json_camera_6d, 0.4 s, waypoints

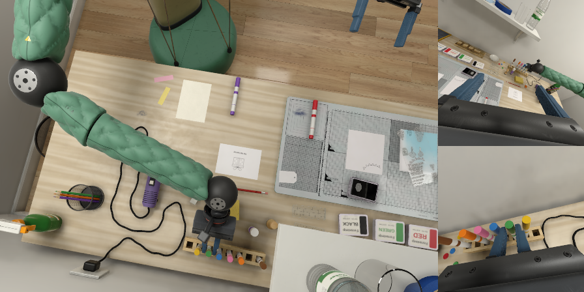R -27 295 862, -15 85 51, -98 -19 3, 19. L 353 -248 665, -25 94 22, -95 -20 -24, 110. Camera 1038, 0 -19 -98
{"right": {"position": [-0.027, 0.295, 0.862], "rotation": [-0.127, 0.497, -0.858, -0.981, -0.191, 0.035], "gripper": 0.019}, "left": {"position": [0.353, -0.248, 0.665], "rotation": [0.184, 0.268, -0.946, -0.951, -0.196, -0.241], "gripper": 0.110}}

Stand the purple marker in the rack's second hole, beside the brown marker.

{"right": {"position": [-0.025, 0.291, 0.859], "rotation": [-0.128, 0.499, -0.857, -0.981, -0.189, 0.036], "gripper": 0.030}, "left": {"position": [0.353, -0.248, 0.665], "rotation": [0.184, 0.267, -0.946, -0.950, -0.197, -0.241], "gripper": 0.110}}
